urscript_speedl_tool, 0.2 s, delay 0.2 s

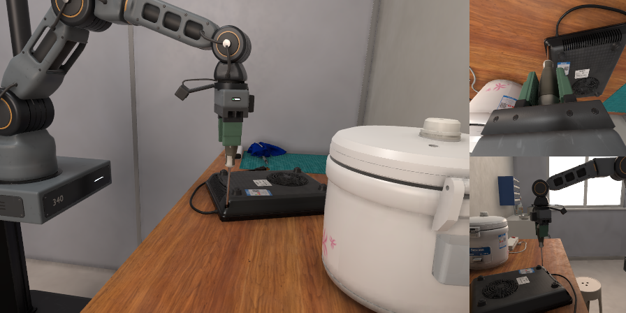R -7 120 649, 0 100 1, -24 -1 97, 32. Camera 313, 1 24 97, 100 -4 0

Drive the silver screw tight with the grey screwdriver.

speedl(in_tool([-0.003, 0.001, 0.000, 0.00, 0.02, -2.20]), a=5)
rq_move(255)
